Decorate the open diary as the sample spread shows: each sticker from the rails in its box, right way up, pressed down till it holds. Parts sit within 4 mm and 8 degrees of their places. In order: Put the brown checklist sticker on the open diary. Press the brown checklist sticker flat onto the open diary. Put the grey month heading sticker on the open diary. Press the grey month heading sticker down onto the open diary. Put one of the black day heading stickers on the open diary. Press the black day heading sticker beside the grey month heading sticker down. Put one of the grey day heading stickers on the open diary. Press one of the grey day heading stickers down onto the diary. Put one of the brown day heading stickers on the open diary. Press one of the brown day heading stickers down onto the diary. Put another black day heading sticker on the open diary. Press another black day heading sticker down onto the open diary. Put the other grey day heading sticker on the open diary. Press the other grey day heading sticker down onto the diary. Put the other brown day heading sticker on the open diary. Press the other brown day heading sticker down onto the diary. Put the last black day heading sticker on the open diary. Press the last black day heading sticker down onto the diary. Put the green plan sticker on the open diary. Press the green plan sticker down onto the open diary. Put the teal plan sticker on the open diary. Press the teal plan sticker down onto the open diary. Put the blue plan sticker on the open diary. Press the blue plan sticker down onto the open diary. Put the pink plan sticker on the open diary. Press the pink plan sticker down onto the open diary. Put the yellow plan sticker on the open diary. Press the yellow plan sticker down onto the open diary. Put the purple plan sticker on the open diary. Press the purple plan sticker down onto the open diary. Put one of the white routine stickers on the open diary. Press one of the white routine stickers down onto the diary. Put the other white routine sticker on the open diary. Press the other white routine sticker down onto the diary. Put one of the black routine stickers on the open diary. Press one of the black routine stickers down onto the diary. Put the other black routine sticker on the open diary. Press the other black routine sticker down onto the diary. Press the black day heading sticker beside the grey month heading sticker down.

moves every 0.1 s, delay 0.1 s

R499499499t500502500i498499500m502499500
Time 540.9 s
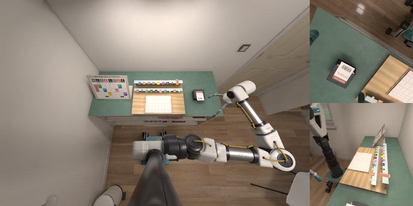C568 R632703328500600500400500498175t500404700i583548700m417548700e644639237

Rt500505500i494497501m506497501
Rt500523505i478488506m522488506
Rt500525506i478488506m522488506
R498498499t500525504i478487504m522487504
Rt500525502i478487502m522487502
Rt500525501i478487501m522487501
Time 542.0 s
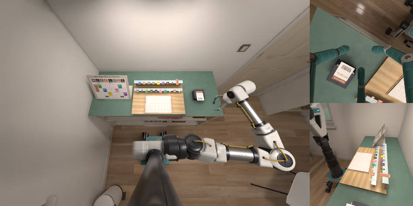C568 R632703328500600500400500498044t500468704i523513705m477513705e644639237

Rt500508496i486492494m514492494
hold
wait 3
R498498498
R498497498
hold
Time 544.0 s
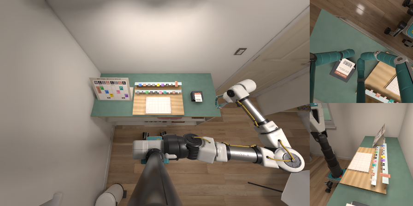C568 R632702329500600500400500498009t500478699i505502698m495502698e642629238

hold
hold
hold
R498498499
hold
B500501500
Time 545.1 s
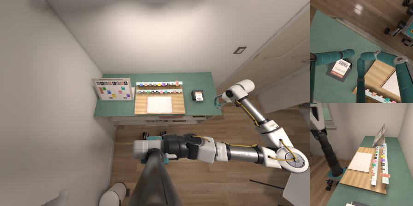C568 R627704329499600500400499498009t500478699i505502698m495502698e637626239

B480553491
B483546492
B487535494
B492520497
hold
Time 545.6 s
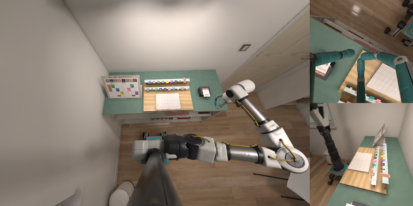C568 R634702330501600500400501498009t500478699i505502698m495502698e647626239

hold
hold
hold
hold
hold
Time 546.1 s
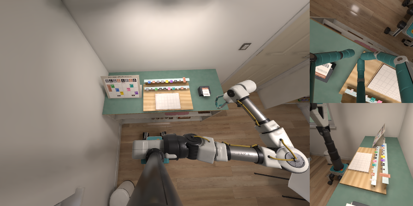C568 R633704330499600500400499498009t500478699i505502698m495502698e640626238

hold
hold
hold
hold
hold
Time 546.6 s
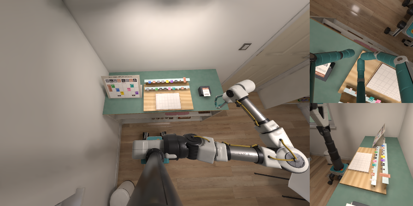C568 R632703330500600500400500498009t500478699i505502698m495502698e642626238

hold
hold
hold
R498502502501498499500
R497509508501494498500
R495518516502489496500e506518514
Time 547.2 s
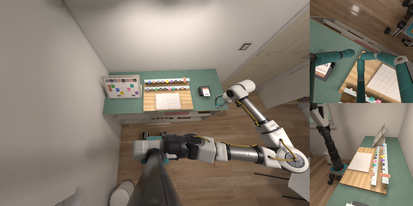C568 R632703330500600500400500497009t500478699i505502698m495502698e641626238

R492526525503483495500e508527521
R486533535505477493500e508535529
R478538543507472491500e507539535
R468540551508467490500e506546541
R456540558510463489500
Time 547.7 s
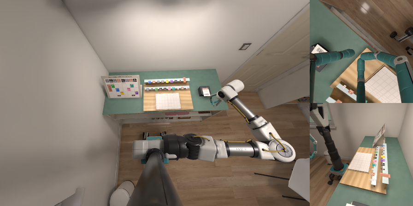C568 R629714341507600505404508474009t500478699i505502698m495502698e644637248

R443537563512459488500
R430531565515457487500e493550552
R418523564517456487500e488550552
R408514560518456487500e484545552
R403506553519457488500e480541550
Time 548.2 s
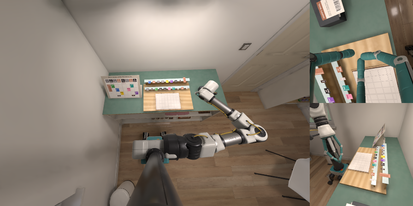C568 R607729367514595527435530430009t500478699i505502698m495502698e643659269

R402499545519460489500e478535546
R407493535519465490500e478529540
R416489526517470492500
R429488517515476493500
R446489511511482495500
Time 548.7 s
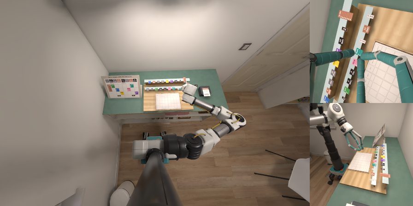C568 R569728388506583555485555418009t500478699i505502698m495502698e634674289

R465492505508488497500
hold
hold
hold
hold
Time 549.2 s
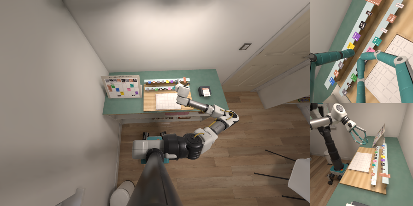C568 R555725392499577564502564423009t500478699i505502698m495502698e630679294

R505506503503500501500
R513514507506500501500
R525527513511500501500
R534536517515500500500
R542544521519500500500
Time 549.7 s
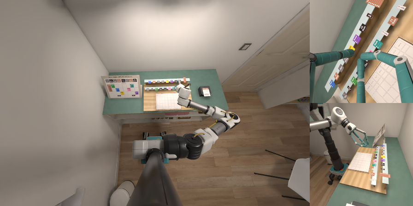C568 R559729394498573568501568427009t500478699i505502698m495502698e632679290

R545548523521500500500
R546550523522499501500
R545551523522499501500
R544550523521498500500
R542549523520498500500
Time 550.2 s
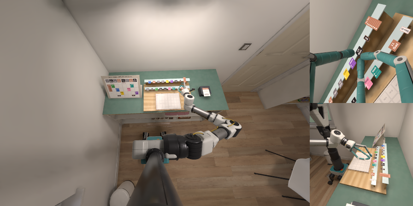C568 R577746406498551586500586449009t500478699i505502698m495502698e635686278

R537546524519498500500
R531544524517499500500e472549495
R522538523514500500500e473538507
R513529522511500500500
R504517518
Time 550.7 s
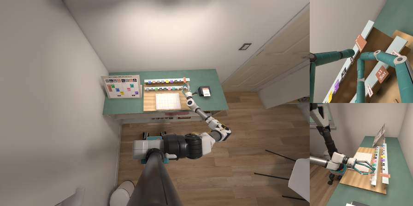C568 R592764417497527596500596473009t500478699i505502698m495502698e626704274

R499507511504499500500
hold
hold
hold
hold
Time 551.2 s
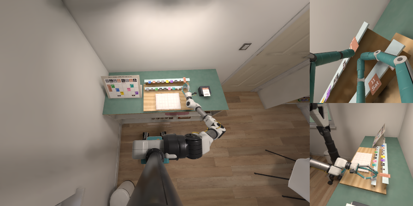C568 R593768422496521598500598479009t500478699i505502698m495502698e621708278

hold
hold
R499497499
R499496499
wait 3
R498498505
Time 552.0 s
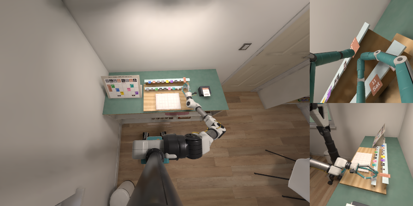C568 R593768422496521598500598479009t500478699i505502698m495502698e622707278

R498498511
R497497514
R497497513
R497497509
R498496505
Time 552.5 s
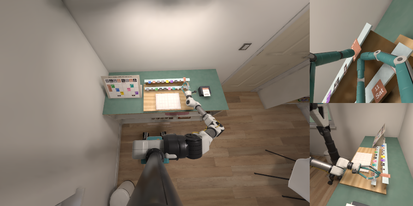C568 R593768426496521598500598479009t500478699i505502698m495502698e620708281

R499496502
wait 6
R498498498
hold
hold
hold
Rt500504500
hold
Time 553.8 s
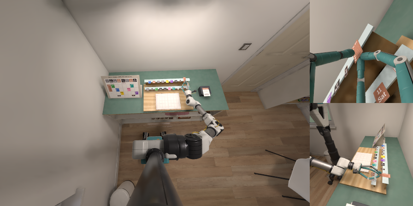C568 R593767428496521598500598479009t500478699i505502698m495502698e619708282

Rt500504500
Rt500504500
Rt500504500
Rt500505500
Rt500505499
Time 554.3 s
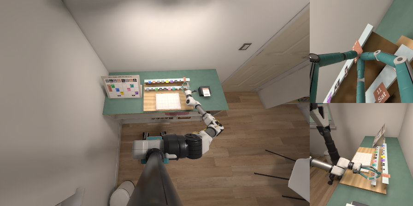C568 R593767428496521598500598479004t500485699i505502698m495502698e619708282

Rt500505499
Rt500506499
hold
Rt500505499
Rt500506499
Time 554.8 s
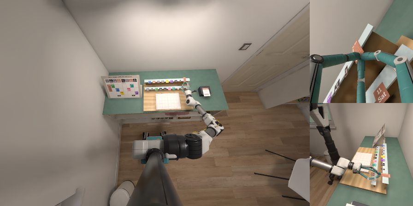C568 R593767428496521598500598479001t500491699i505503699m495503699e619708282

hold
hold
hold
Rm504497499
R498496498m506495498
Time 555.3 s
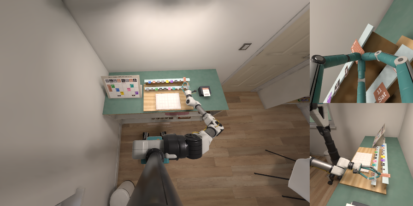C568 R593767428496521598500598479001t500493699i505504699m495504699e619708282

R498493499
R498491499m503497498
R499489498m503497498
R499487490m504497498
R499486481498500500500m505495497
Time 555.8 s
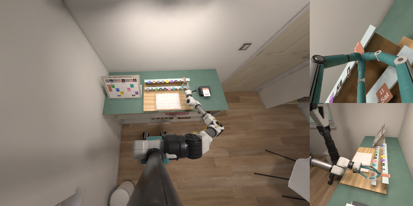C568 R593765428496521598500598479000t500493699i505503699m495503699e620708281

R499486466496500500500m506494497
R499487453495500500500
R493489447494500499500
R483492449493500499500
R464497458492500499500
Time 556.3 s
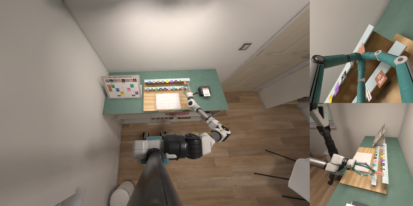C568 R593761415496527596500596473000t500493699i506504699m496503698e628702271

R448501467492500500500
R437505473491500500500
R433507476491500500500
R432507476491500499500
R432507476491500499500
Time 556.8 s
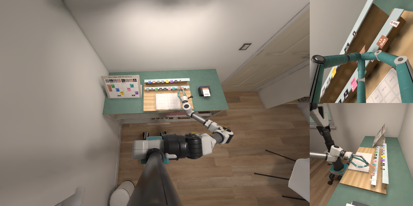C568 R574763400496538592501593462000t500493699i506504699m496503698e629702269

R433506475491500499500e479522515
R436505474491500499500e478522515
R440505473492500500500e477522513
R444504472492500500500
R446504472492500500500
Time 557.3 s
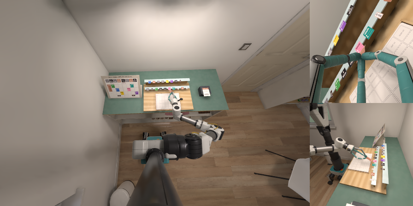C568 R548766390497549587501587451000t500493699i506504699m496502698e620711275

R447504472492500499500
R447504473493500499500
R447504472493500500500
R449504473493500500500
R451503474493500500500
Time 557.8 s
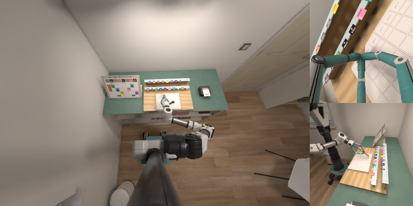C568 R526769379497558582502582442000t500493699i506504699m496502698e608722279

R458502478494500499500
R467502483495500499500
R480501489
hold
hold
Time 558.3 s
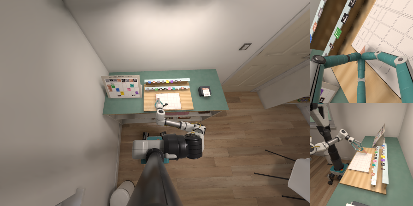C568 R511771371497564577502577436000t500493699i506504699m496502698e596729281

hold
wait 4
R500500500
hold
hold
hold
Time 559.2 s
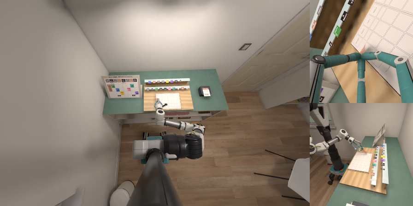C568 R511771370497564576502576436000t500493699i506504699m496502698e596730281

R499506499498500500500
R499512499496500500500
R499516498494500500500
R499516496492500500500
R499515495491500500500
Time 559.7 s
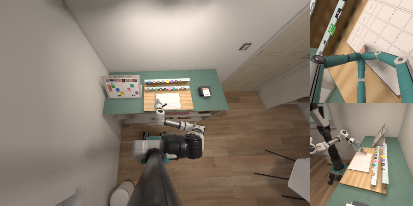C568 R511776370497568573502574432000t500493699i506504699m496502698e595730281

R499514495491500500500
R499511496491500499500
R499508497491500499500
R499504498
R498502499496500500500
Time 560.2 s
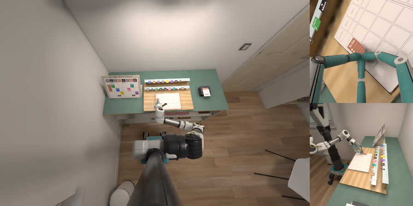C568 R511781368497576564502564424000t500493699i506504699m496502698e594730283

R499500499
hold
hold
Rt500497499m502499499
Rt500496500m503498499
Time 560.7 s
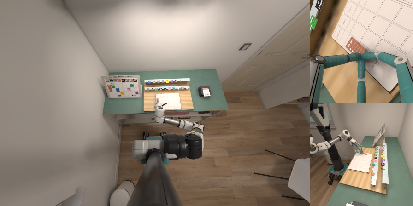C568 R511782368497578562502563422000t500493699i506504699m496502698e594729284

Rt500492503m504498499
Rt500492502
Rt500492502m503500499
Rt500494501m502500500
Rt500493501m501501500
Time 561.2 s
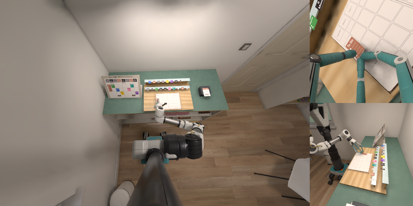C568 R511782368497578562502563422007t500481701i506502699m496501698e594729284

hold
Rt500495500
Rt500495500
Rt500495500
Rt500494500m502500499
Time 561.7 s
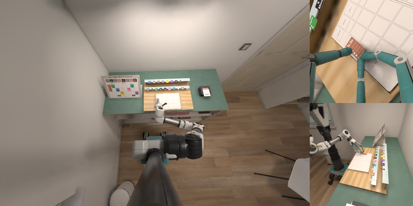C568 R511782368497578563502563422013t500472702i506503699m495502699e594729284

Rt500494500
Rt500494500
Rt500494500
R499499500496500500500t500494500
R499499501489500499500t500494500
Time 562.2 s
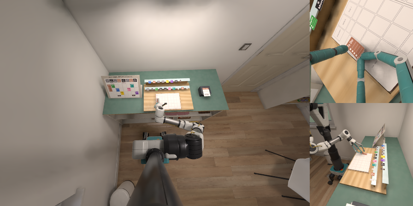C568 R511782368497578562502562422020t500462702i506502699m495501698e594729284

R499498503482500499500t500494499
R499499503477500499500t500495499
R499500503475500499500t500494499
R499500503475500499500t500493500
R499500504476500499500t500493500
